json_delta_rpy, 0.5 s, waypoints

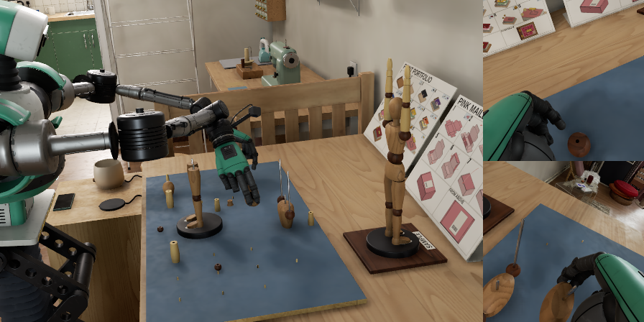R 569 -47 113, 25 0 -97, 0 -100 0, 54, tips 16 13 125, 24 82 125, 6 82 125, -10 43 56, -22 42 51. L 600 267 62, 0 -34 -94, -100 0 0, 33, tips 15 -14 124, 15 -79 126, 6 -44 74, -10 -40 66, -21 -39 59. Base. Camera 385 -1271 679, 13 92 -36, 98 -16 -7

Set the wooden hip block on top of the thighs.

{"right": {"position": {"x": -85.9, "y": 35.9, "z": 104.7}, "rotation": {"roll": 0.1, "pitch": 0.7, "yaw": 1.9}, "grip": 0.41, "thumb": {"thumb_x": 3.8, "thumb_y": 45.4, "thumb_z": -15.3}, "index": {"index_x": -2.4, "index_y": -25.0, "index_z": -4.8}, "middle": {"middle_x": -0.3, "middle_y": -23.7, "middle_z": -6.6}, "ring": {"ring_x": -0.3, "ring_y": -0.5, "ring_z": 0.1}, "little": {"little_x": 0.4, "little_y": 0.0, "little_z": 0.0}}, "left": {"position": {"x": -0.3, "y": 0.1, "z": 0.1}, "thumb": {"thumb_x": 0.1, "thumb_y": -0.2, "thumb_z": 0.0}, "index": {"index_x": 0.0, "index_y": 0.1, "index_z": 0.0}, "middle": {"middle_x": 0.0, "middle_y": -0.1, "middle_z": 0.0}, "ring": {"ring_x": 0.0, "ring_y": 0.0, "ring_z": -0.1}, "little": {"little_x": -0.3, "little_y": 0.0, "little_z": -0.5}}, "base": {"forward": 0.0, "left": -0.2, "turn_left": 0.0}}
